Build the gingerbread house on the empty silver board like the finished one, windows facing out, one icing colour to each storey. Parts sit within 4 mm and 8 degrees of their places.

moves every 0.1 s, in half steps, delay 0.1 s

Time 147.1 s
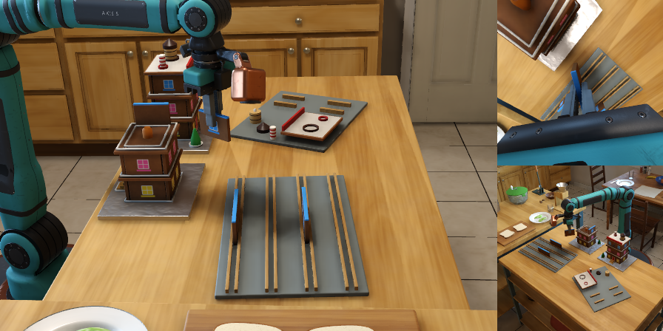C528 R468644567501600500553499585008

R334470492500420500500
R354492494499438502500
R379510495499458502500
R416526498
R449532499500490500500
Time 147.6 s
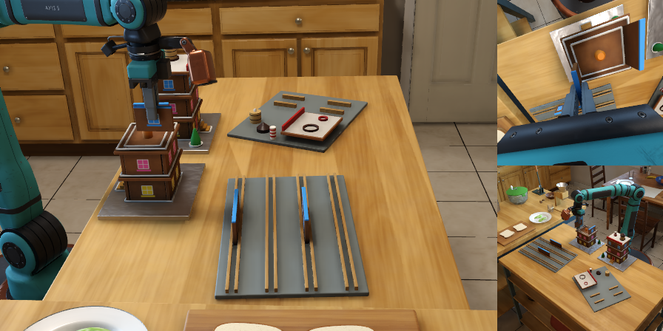C528 R439641565500600500510500599008

R475528499500496500500
R489520499
R494510500
hold
hold
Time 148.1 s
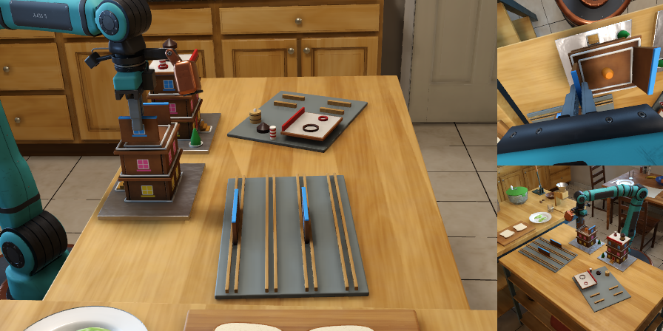C528 R435646565500600500507500600008

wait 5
R498500501
R498506501
R500510500
R500512500
R500512500
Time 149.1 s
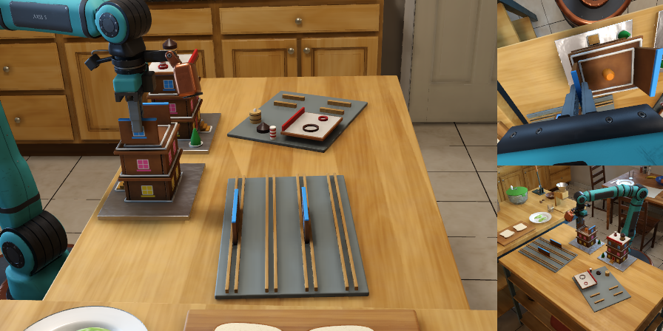C528 R434647565500600500507500600008

R498512501
R498510501
hold
hold
R499500502
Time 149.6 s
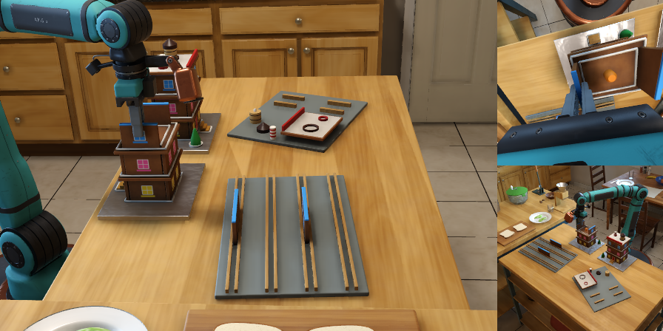C528 R435649565500600500507500600008

hold
hold
hold
R498498501500500500521
hold
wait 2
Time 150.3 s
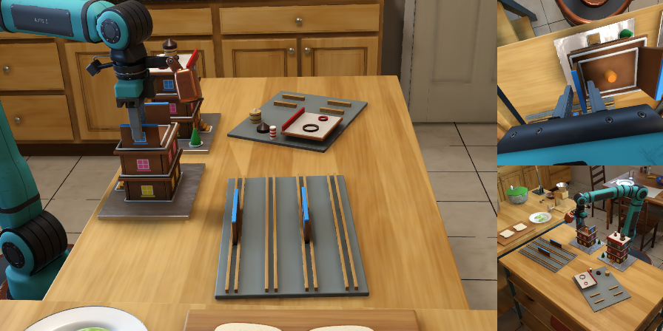C528 R435649565500600500507500600029

hold
hold
R498480501
R502460499
R515430495500506500500
